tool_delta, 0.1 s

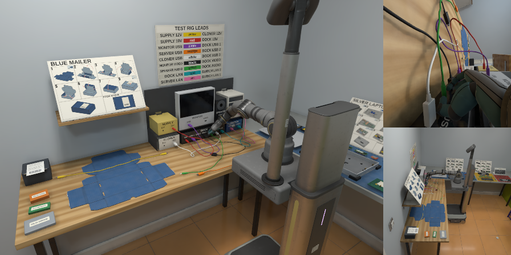R 126 729 1555, -39 84 38, -70 0 -72, 9, tips 15 24 90, 14 55 92, 6 37 61. Base. Camera 753, 0 40 92, 100 1 0

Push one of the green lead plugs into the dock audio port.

R502501499505499507501t500500500i500500500m500499501 B500500500
